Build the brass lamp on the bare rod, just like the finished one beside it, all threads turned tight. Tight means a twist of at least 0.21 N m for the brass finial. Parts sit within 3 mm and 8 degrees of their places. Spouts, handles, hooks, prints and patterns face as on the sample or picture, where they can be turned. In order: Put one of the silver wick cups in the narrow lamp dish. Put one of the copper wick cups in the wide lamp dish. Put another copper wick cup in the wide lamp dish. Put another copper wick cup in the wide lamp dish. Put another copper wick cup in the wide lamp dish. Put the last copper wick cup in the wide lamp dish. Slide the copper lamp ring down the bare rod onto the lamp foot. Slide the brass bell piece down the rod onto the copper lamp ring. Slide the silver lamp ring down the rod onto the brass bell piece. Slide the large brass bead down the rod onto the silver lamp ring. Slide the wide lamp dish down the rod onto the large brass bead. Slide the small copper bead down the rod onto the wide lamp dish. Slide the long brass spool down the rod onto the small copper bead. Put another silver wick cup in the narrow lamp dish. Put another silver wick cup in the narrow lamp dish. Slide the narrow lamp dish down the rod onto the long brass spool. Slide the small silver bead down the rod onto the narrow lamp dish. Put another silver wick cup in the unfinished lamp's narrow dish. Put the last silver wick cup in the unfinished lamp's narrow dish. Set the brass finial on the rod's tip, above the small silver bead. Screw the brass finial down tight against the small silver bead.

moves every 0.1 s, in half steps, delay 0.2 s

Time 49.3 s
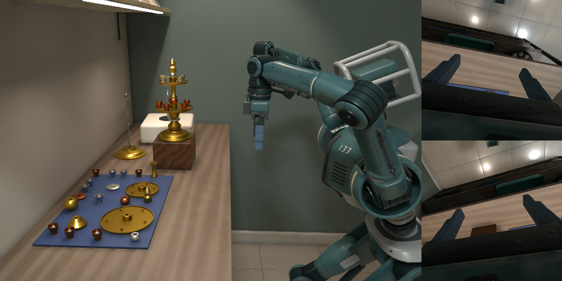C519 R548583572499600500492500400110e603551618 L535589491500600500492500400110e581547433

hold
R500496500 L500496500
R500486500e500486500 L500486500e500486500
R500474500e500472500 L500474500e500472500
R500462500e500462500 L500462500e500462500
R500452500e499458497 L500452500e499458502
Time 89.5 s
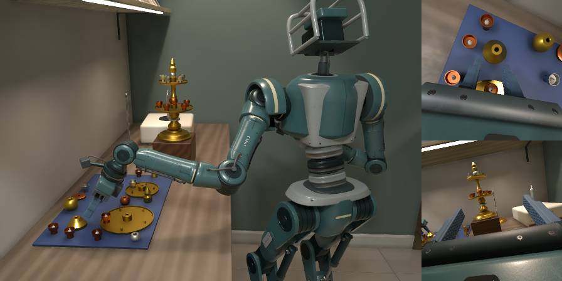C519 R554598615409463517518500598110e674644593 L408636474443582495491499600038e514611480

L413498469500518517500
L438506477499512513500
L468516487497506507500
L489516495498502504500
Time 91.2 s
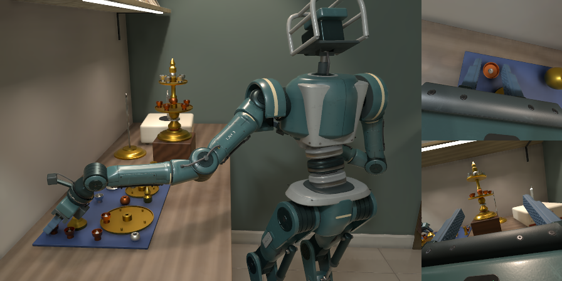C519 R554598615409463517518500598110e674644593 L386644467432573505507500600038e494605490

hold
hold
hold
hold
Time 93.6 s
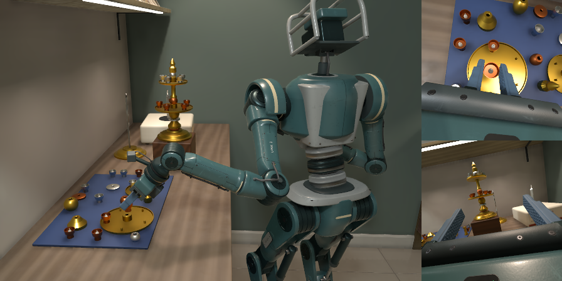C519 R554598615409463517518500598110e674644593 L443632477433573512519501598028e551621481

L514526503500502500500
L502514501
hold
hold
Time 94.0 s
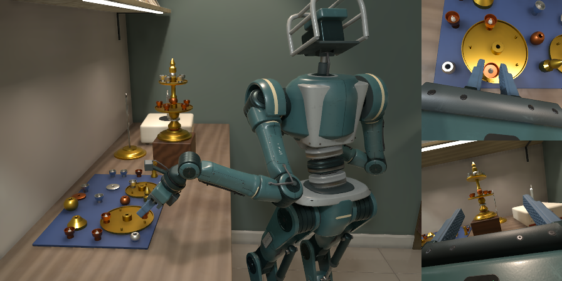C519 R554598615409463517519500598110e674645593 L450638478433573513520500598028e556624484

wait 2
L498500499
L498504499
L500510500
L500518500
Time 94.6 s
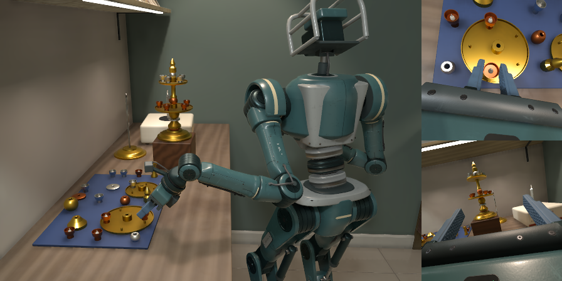C519 R554598615409463517518500598110e674645593 L449639478433573514520500598028e556624484

L500520500
L500514500
hold
hold
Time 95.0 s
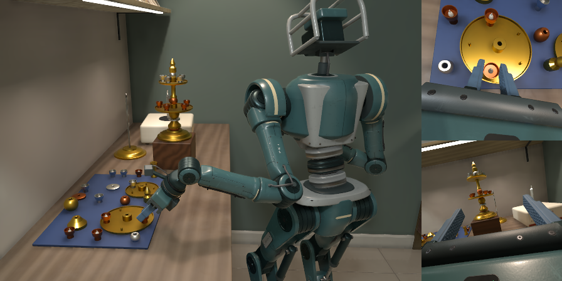C519 R554598615409463517518500598110e674645593 L449642478433573514520500598028e556625485

L500502500501500498510
hold
L500500500
hold
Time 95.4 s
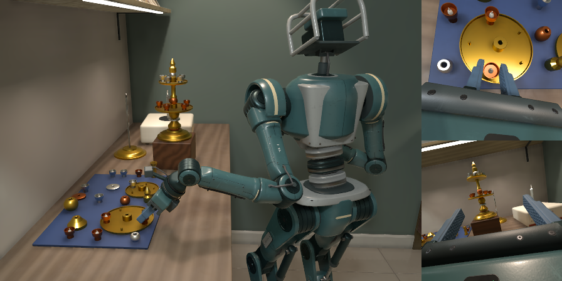C519 R554598615409463517518500598110e674645593 L449643478433573514520500598034e556625486

L500492500
L500484500
L495470507
L490456520498502499500
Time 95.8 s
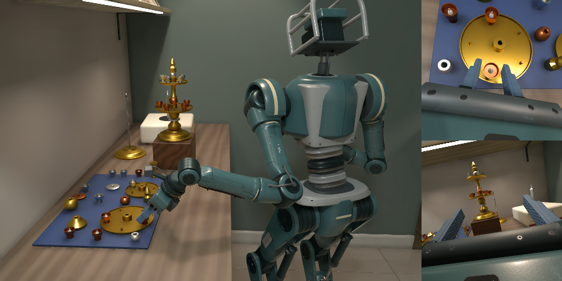C519 R554598615409463517518500598110e674645593 L449641478433573514520500598038e556624485

L478456543497504497500
L465468570498506495500
L458482589499508493500e436500493
L456488597499510493500e429502499
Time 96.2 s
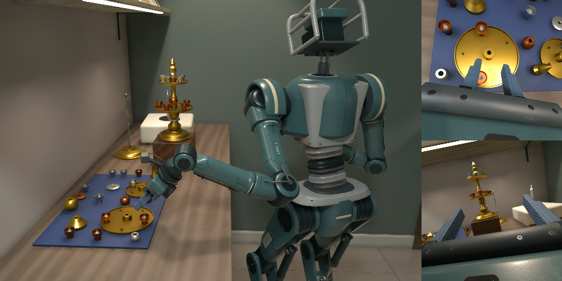C519 R554598615409463517518500598110e674645593 L445633487435575515523501597038e550621481

L459492600499510493500e426500502
L463496602499508493500
L467498603499508493500
L469498602499508493500
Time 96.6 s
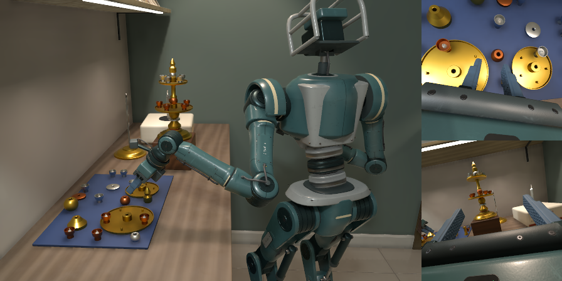C519 R554598615409463517519500598110e674645593 L436631508441578518529500596038e534622482

L475500604499510493500
L479500606499510493500
L483500605496508494500
L487500607496508494500
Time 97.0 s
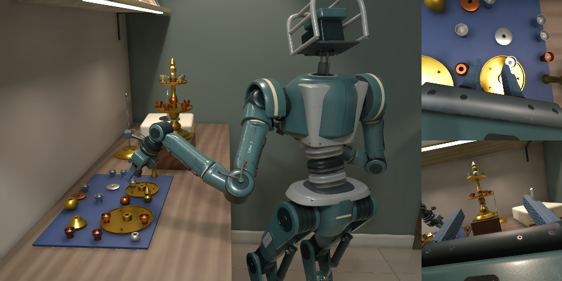C519 R554598615409463517519500598110e674645593 L431631528445581520535500594038e521621484

L491504607499510493500
L494510605499510493500
L498516596498508495500
L500520584498506495500
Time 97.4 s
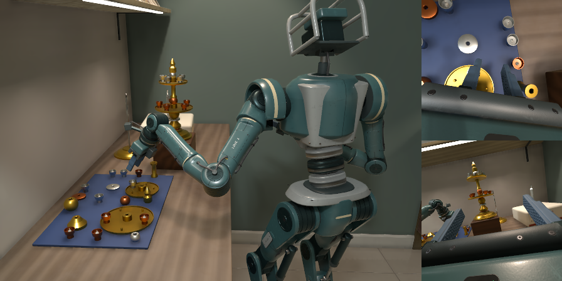C519 R554598615409463517519500598110e674645593 L428632551451584522541500591038e505618490

L500524558500506496500
L501524530
L501520509
L501510503500500500500
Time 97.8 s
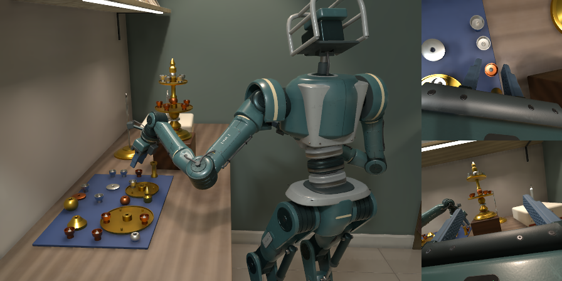C519 R554598615409463517519500598110e674645593 L428637567455586522545500589038e494615497

hold
hold
hold
hold
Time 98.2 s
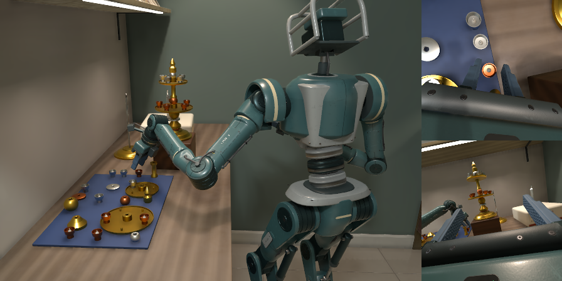C519 R554598615409463517518500598110e674645593 L428639568455586522545500589038e494616498

L499506497
L499512497
L501520498
L500522500
L500520500
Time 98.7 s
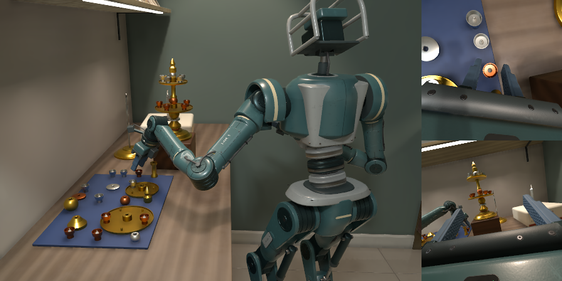C519 R554598615409463517518500598110e674645593 L428641567455587522545500589038e495616498

L500516500
hold
hold
L500500500500500500484
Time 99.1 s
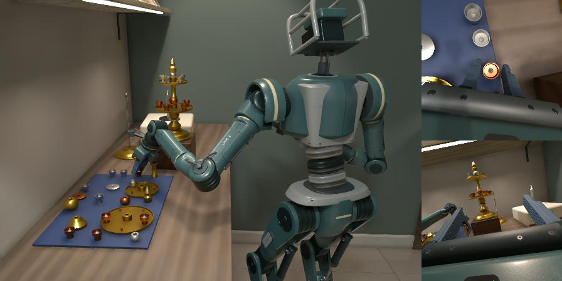C519 R554598615409463517518500598110e674645593 L428645567455586522545500589038e496617497

hold
hold
hold
hold
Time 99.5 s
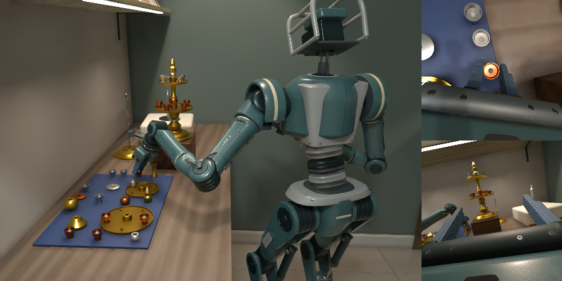C519 R554598615409463517518500598110e674645593 L428645567455586522545500589028e496617497

hold
L500490500
L502476496
L499458480
L499448461
L499450433
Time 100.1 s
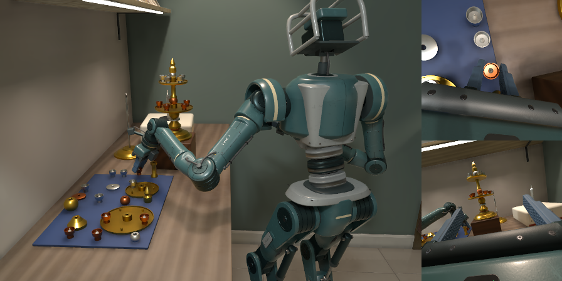C519 R554598615409463517518500598110e674645593 L428641567455586522545500589028e496617497

L498460409
L497476395
L499488392
L499494392
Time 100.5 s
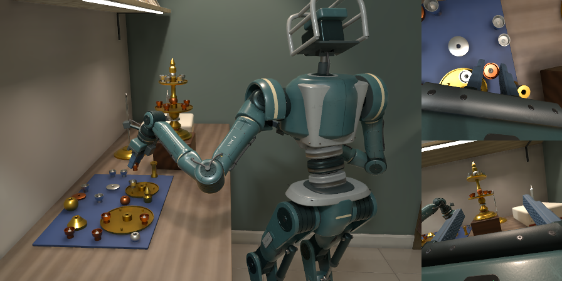C519 R554598615409463517518500598110e674645593 L428631548455586523545500589028e503616490

L497498391500500500500
L497498391
L497500391
L498510393
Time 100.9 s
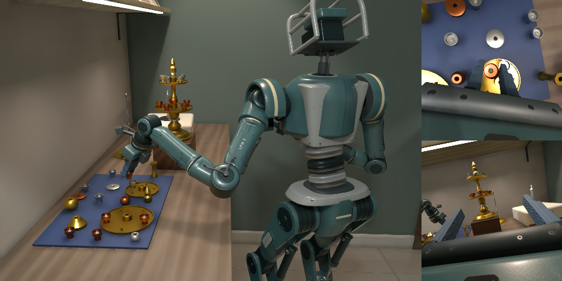C519 R554598615409463517518500598110e674645593 L427630524455586523545500589028e513616484

L498522398
L499532411
L498536430
L499532459
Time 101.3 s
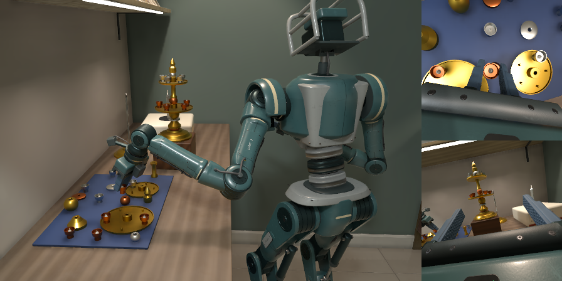C519 R554598615409463517518500598110e674645593 L427633504455586523545500589028e519616481

L500526483
L499516497
hold
L500500500
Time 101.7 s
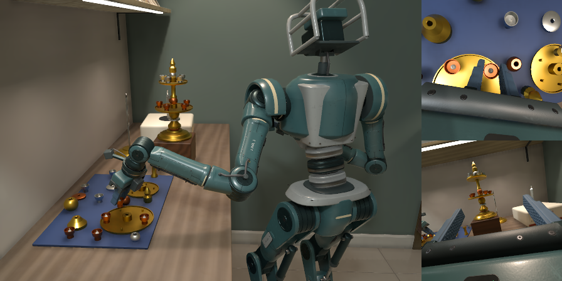C519 R554598615409463517518500598110e674645593 L427639497455586523545500589028e522616480

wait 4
L501500503
L501506503
L500512500e501510507
L501516498
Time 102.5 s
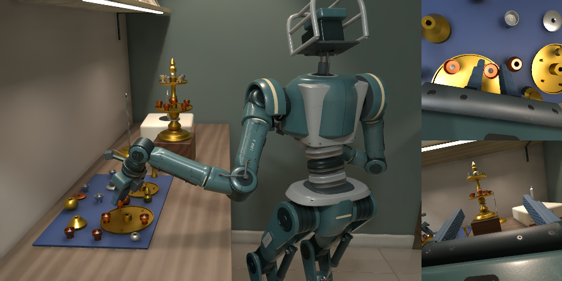C519 R554598615409463517518500598110e674645593 L427640497455587522545500589028e522617480

L500518500
L500514500
hold
hold
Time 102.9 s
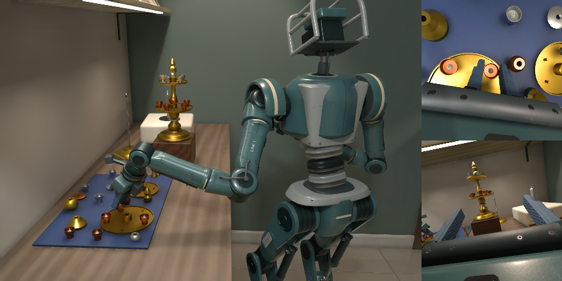C519 R554598615409463517518500598110e674645593 L427643497455587522545500589028e523618481

L500502500500500500511
hold
hold
hold
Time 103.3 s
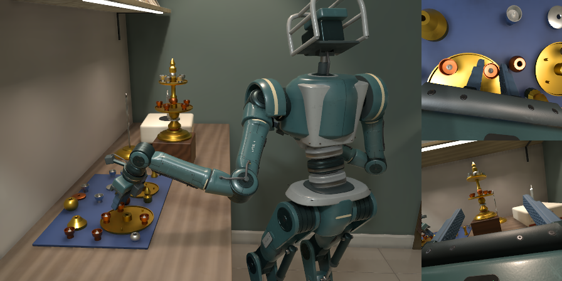C519 R554598615409463517518500598110e674645593 L427643497455586522545500589033e523619482

L500494500
L500484500
L497470490500496500500
L494460472500492500500
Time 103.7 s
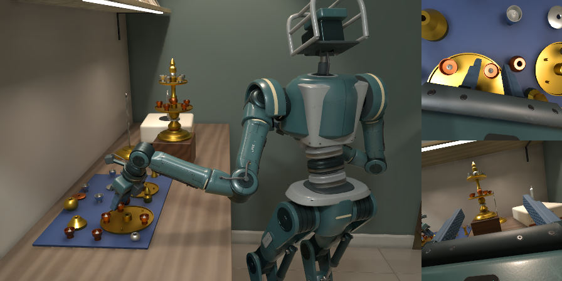C519 R554598615409463517518500598110e674645593 L427642497455586522545500589039e523618481

L490466446500484500500
L484480416500474500500
L480494395500468500500
L479498388500468500500e485484494
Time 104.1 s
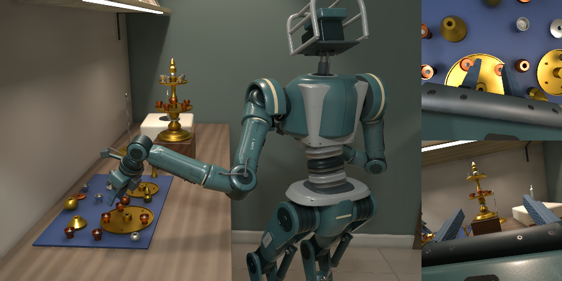C519 R554598615409463517518500598110e674645593 L425635488453586518537500593039e522615479

L480500395500470500500e481486499
L483504409498472499500e476494505
L488510435497480501500e478504511
L494518467499488502500e489510511
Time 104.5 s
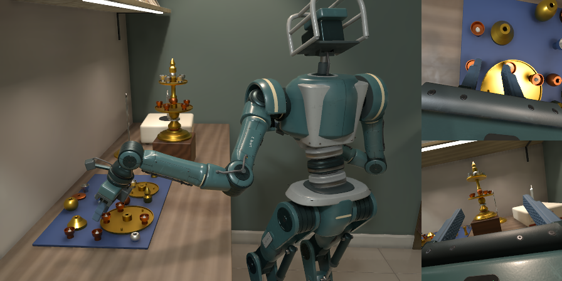C519 R554598615409463517518500598110e674644593 L421635463450587506512500599039e517611478

L496518488e497508507
Le499504502
L500504500498500499500
hold
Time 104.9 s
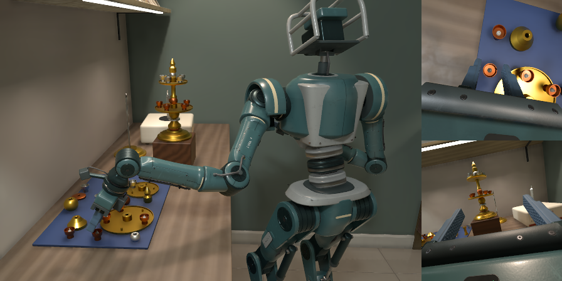C519 R554598615409463517519500598110e674644593 L420638459449586504507500600039e516612480

hold
L500504500
L500512500
L499520502
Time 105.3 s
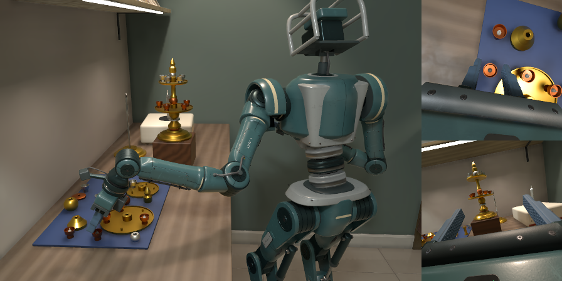C519 R554598615409463517518500598110e674644593 L420638459450586503507500600039e516612480

L499524502
L502522501
L503516499
L500508500
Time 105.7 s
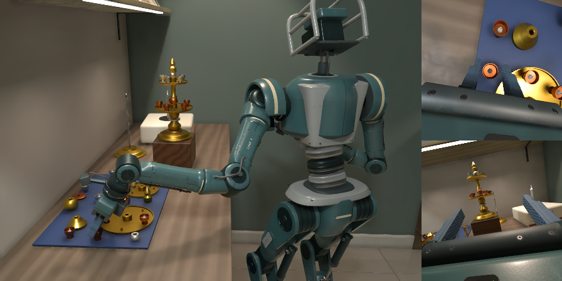C519 R554598615409463517518500598110e674644593 L420643459450586503507500600039e516614481

hold
L500500500
L500500500500500500484
hold
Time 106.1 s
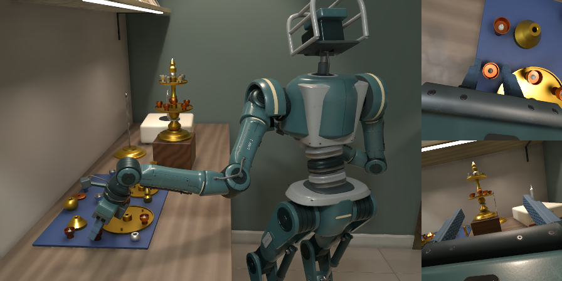C519 R554598615409463517518500598110e674644593 L420644459450586503507500600039e517614481

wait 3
L500500500500500500494
hold
hold
L500490500
L502478501
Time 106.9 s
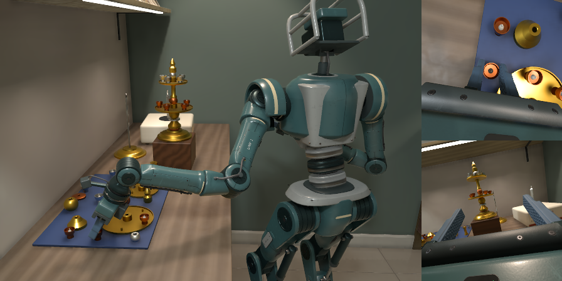C519 R554598615409463517518500598110e674644593 L420644459450586503507500600027e517614481

L510464513
L520458530e514504497
L535462551e528518501
L547472571e539526505
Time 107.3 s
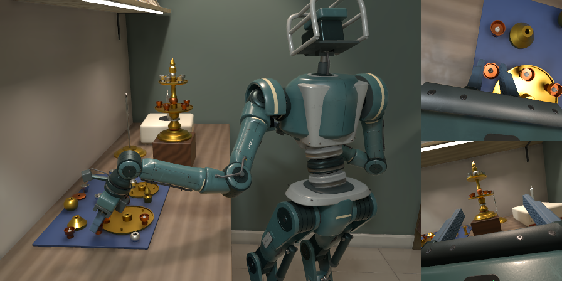C519 R554598615409463517518500598110e674644593 L422637462450586503507501600027e518614480

L556486581e546530508
L559494584e547530512
L558504586e543532515
L555510583e540530518
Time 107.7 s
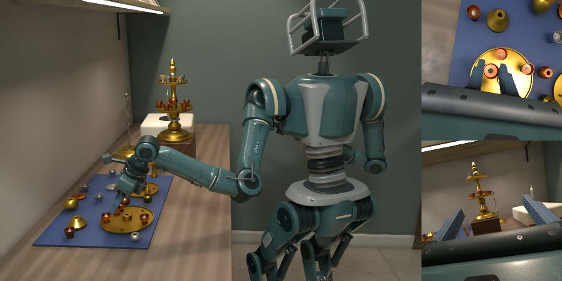C519 R554598615409463517519500598110e674644593 L432633476449586502506501600027e525618481

L547516571e536528519
L538520556e531524519
L523524533
L510522513
